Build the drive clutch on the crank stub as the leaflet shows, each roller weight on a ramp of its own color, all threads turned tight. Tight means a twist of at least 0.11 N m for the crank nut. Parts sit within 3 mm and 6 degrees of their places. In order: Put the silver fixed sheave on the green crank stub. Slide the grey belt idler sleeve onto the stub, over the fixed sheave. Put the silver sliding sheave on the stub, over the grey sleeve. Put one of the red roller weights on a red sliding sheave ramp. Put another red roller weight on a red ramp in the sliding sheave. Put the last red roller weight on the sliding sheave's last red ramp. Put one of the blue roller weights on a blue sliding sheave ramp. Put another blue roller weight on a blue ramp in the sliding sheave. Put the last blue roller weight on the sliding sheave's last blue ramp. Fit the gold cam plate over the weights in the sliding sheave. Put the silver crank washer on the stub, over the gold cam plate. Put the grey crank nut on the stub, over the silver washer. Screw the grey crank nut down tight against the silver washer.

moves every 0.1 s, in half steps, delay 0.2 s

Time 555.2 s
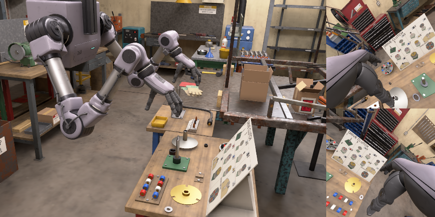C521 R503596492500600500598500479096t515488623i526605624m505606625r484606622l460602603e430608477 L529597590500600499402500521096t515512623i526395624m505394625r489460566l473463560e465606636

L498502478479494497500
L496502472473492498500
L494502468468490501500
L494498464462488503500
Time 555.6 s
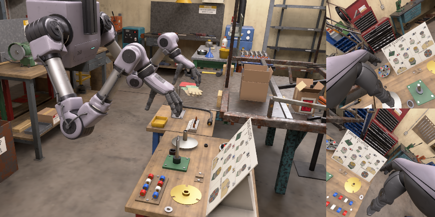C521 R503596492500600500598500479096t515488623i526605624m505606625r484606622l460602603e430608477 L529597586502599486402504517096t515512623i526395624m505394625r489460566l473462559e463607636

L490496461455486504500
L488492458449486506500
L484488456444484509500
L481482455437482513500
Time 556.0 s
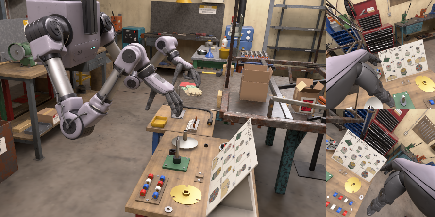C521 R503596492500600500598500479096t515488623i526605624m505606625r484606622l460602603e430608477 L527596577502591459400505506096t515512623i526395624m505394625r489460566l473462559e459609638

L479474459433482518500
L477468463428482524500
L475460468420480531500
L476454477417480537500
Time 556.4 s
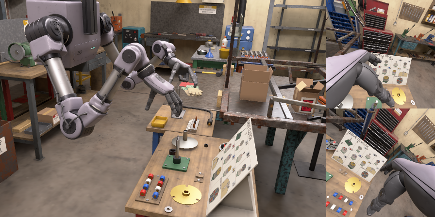C521 R503596492500600500598500479096t515488623i526605624m505606625r484606622l460602603e430608477 L523591567500565424400494494096t515512623i526395624m505394625r489460566l473462559e452611641

L478448488412480543500
L484446501409480550500
L488444515404480558500
L493444530400482562500
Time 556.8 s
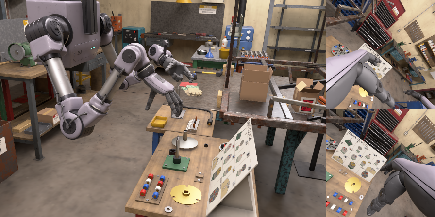C521 R503596492500600500598500479096t515488623i526605624m505606625r484606622l460602603e430608477 L519579562503512401408462493096t515512623i526395624m505394625r489460566l473462559e443613645

L501450547398482566500
L509460563394484571500
L515472578388484574500
L520488589388486574500
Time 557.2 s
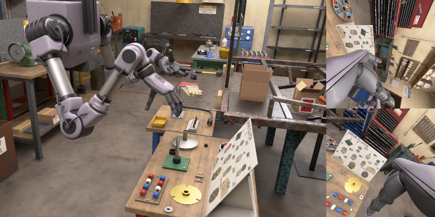C521 R503596492500600500598500479096t515488623i526605624m505606625r484606622l460602603e430608477 L519565570525450417434429523096t515512623i526395624m505394625r489460566l473462559e433614650

L525504600385486576500
L526522609385484576500
L523540613381482574500
L518558616379480571500
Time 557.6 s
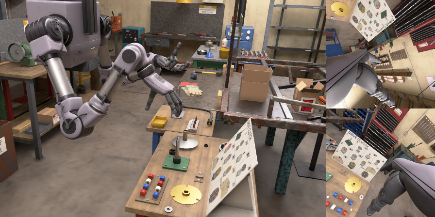C521 R503596492500600500598500479096t515488623i526605624m505606625r484606622l460602603e430608477 L525563591566430473467440573096t515512623i526395624m505394625r489460566l473462559e422613655

L513578615380478568500e444490512
L503592611384474563500e448484518
L493604610382468560500e448482516
L482612603385462553500
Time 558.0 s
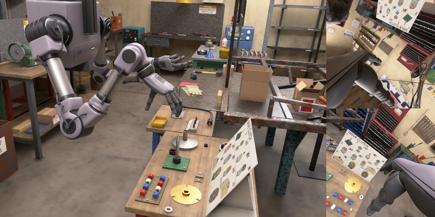C521 R503596492500600500598500479096t515488623i526605624m505606625r484606622l460602603e430608477 L530577617593475528472501596096t515512623i526395624m505394625r489460566l473462559e411610660

L469618597389456548500
L457622593395450544500
L445622586402444540500
L437614577412442536500
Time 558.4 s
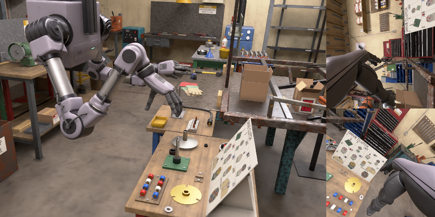C521 R503596492500600500598500479096t515488623i526605624m505606625r484606622l460602603e430608477 L525603638579541545439551560096t515512623i526395624m505394625r489460566l473462559e402606665

L430610572419438532500
L424600566428436528500
L417592559438432525500
L412584552445432522500
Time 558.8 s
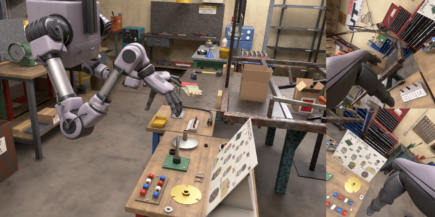C521 R503596492500600500598500479096t515488623i526605624m505606625r484606622l460602603e430608477 L511628653546583532414550495096t515512623i526395624m505394625r489460566l473462559e394600669

L410578549454432521500
L413566545462436519500
L414556540470440516500
L416548536476444515500
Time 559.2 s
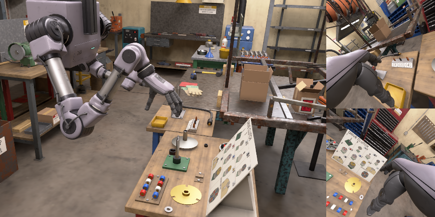C521 R503596492500600500598500479096t515488623i526605624m505606625r484606622l460602603e430608477 L492645664521597514423525441096t515512623i526395624m505394625r489460566l473462559e387596671

L420542531482448513500
L427534527487452513500
L436526521491458512500
L447520517495466510500
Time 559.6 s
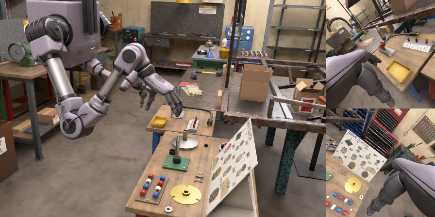C521 R503596492500600500598500479096t515488623i526605624m505606625r484606622l460602603e430608477 L475655670509600503451507413096t515512623i526395624m505394625r489460566l473462559e383591674

L455516514496470509500
L462512512497478507500
L473506510500484504500
L484504508501490502500
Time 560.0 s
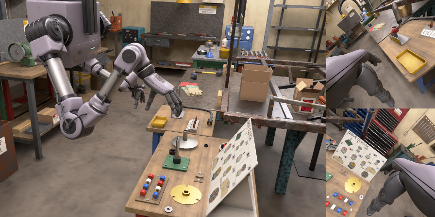C521 R503596492500600500598500479096t515488623i526605624m505606625r484606622l460602603e430608477 L464659674502600500473500404096t515512623i526395624m505394625r489460566l473462559e381589674

L494502501
hold
hold
L502512499499502503500t500499500i500501500m500501500
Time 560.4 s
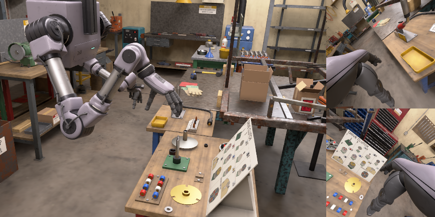C521 R503596492500600500598500479096t515488623i526605624m505606625r484606622l460602603e430608477 L461660675501600500479500402096t515512623i526395624m505394625r489460566l473462559e380588675

L502524499t500496501i500504501m500504500
L502526499t500493501i499507501m500508500
L500518500t500491501i499509501m500510500
L500510500t500490500i499510500m500510500
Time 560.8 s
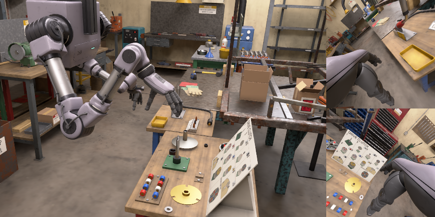C521 R503596492500600500598500479096t515488623i526605624m505606625r484606622l460602603e430608477 L461663675499600500478500402096t515510624i526398625m505396625r489460566l473462559e380590672

Lt500490500i499510500m500510500
Lt500490500i499510500m500511500
Lt500489500i499510500m500511500
Lt500489500i499510500m500511500
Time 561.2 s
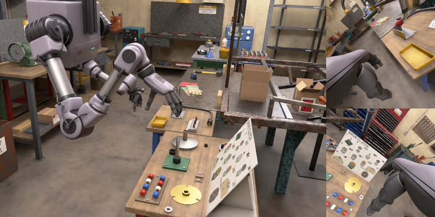C521 R503596492500600500598500479096t515488623i526605624m505606625r484606622l460602603e430608477 L461665675499600500478500402072t515497624i524411626m505410625r489460566l473462559e379592670

Lt500492500i500502500m500503500r500500499
Lt500501500i500501500m500501500r500499500 B499502496
Lt499500500i500502500m500502500 B497504488
Lt500496500 B494508479
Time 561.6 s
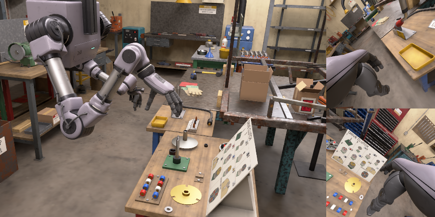C521 R503596492500600500598500479096t515488623i526605624m505606625r484606622l460602603e430608477 L461665675499600500478500402051t515485624i524420626m505420625r489460566l473462559e379592670

Lt501478497i499510499m500510498r500500498l500500498 B492512470
Lt500499500i500501500m500501500r500501500l500500501 B490515461
Lt500504501l500500501 B488518453
Lr500500501l500500501 B486521446
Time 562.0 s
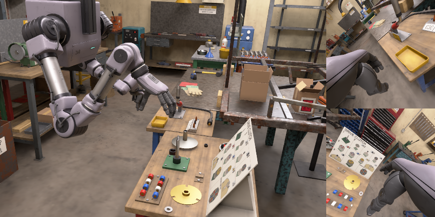C521 R497596490500600500596500473096t515488623i526605624m505606625r484606622l460602603e424608479 L466665674499600500472500404034t515475623i523426625m505426624r489459565l473462558e384592674

Lt500504500 B484524439
B483526433
B482529426
B481530422
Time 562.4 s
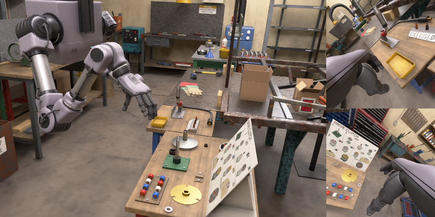C521 R480596485500600500591500458096t515488623i526605624m505606625r484606622l460602603e407608485 L479665672499600500457500410046t515484625i523423626m505423625r489460566l473463560e396592684

B480532418
B480533416
B479534414
B479535413
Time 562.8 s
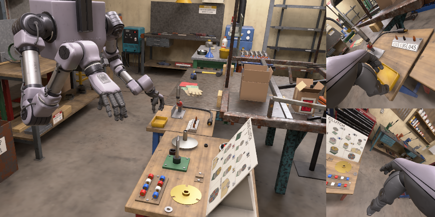C521 R455596483500600500579500438096t515488623i526605624m505606625r484606622l460602603e384608498 L496665665499600500438500422047t515484624i523423626m505423625r489460566l473463560e418592695

B479535412
B479535412
B479533415
B480532418
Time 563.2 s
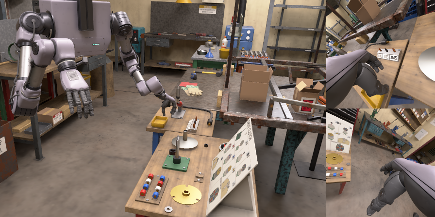C521 R428596487501600500561500421096t515488623i526605624m505606625r484606622l460602603e364608519 L513665654499600501421500439047t515484624i523423626m505423625r489460566l473463560e444592702

B481530422
B482529427
B483527431
B484525436
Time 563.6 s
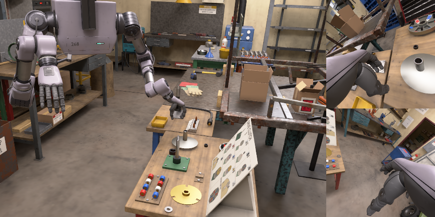C521 R404596496501600500541500409096t515488623i526605624m505606625r484606622l460602603e349608544 L525665639500600501409500459047t515484624i523423626m505423625r489460566l473463560e470592702

B486522444
B487519452
B490515460
B492511468
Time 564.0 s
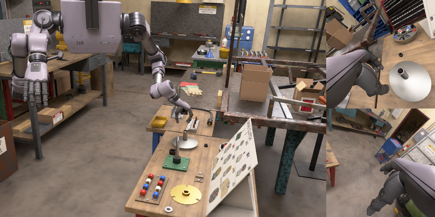C521 R388596508500600500525500403096t515488623i526605624m505606625r484606622l460602603e342608565 L533665627500600501403500476047t515484624i523423626m505423625r489460566l473463560e490592698

B494508477
B496505486
hold
hold
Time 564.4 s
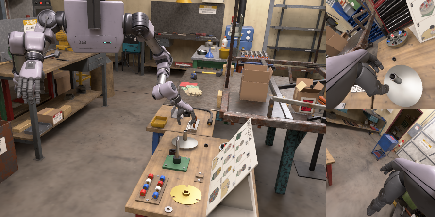C521 R381596514500600500516500401096t515488623i526605624m505606625r484606622l460602603e340608576 L535665620500600501401500484047t515484624i523423626m505423625r489460566l473463560e500592694

hold
hold
hold
hold
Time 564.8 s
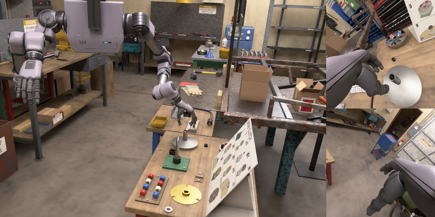C521 R381596514500600500516500401096t515488623i526605624m505606625r484606622l460602603e340608577 L535665620500600501401500485047t515484624i523423626m505423625r489460566l473463560e501592694

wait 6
L502512492t500496500i500505500m500504500
L502522485500502500500t500494500i499506500m500505500
L501530478i499506500m500505500
L502532480499502498500t500496500m500504500
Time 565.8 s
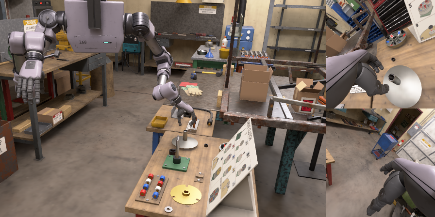C521 R381596514500600500516500401096t515488623i526605624m505606625r484606622l460602603e340608577 L536666619500600501401500485042t515482624i523425626m505425625r489460566l473463560e501593693

L503536486t500493499i500505499m500504499r500500499l500500499
L501538494t499500500i500500499m500501500r500501500l500500499
L500540500t500500501i500499500r500501500l500500501
L498540501t500501500i500501500m500501500r500500501l500500501
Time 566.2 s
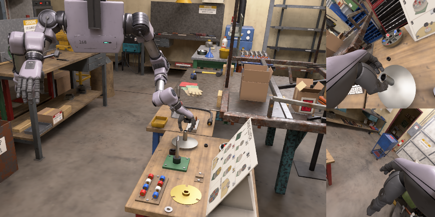C521 R381596514500600500516500401096t515488623i526605624m505606625r484606622l460602603e340608577 L536673616500600500401500486030t515475624i522432625m505430625r489460566l473462559e495599689

L500534500t500495500i500504500m500505500
L500524500t500494500i500505500
Li500504500m500504500
Lt500495500i500504500m500505500
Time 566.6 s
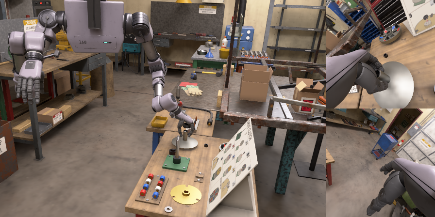C521 R381596514500600500516500401096t515488623i526605624m505606625r484606622l460602603e340608577 L536681616500600500401500486026t515474624i522433625m505433625r489460567l473463560e491603686

Lt500500499i500504500
Lt500501500i500500501m500505500
Lt501492498i500502499m500502499r500500499l500500499
Lt502480494i499508497m500506497r500500497l500500498
Lt502476492i499510496m500508495l500500497
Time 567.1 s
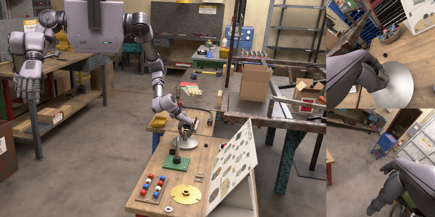C521 R381596514500600500516500401096t515488623i526605624m505606625r484606622l460602603e340608577 L536681616500600500401500486021t515473624i522436626m505438626r489460567l473463560e490604686

Lt502478493r500500497
Li499510497m500509496r500500497l500500498
Lr500500497l500500498
Lt503478492r500500497l500500498
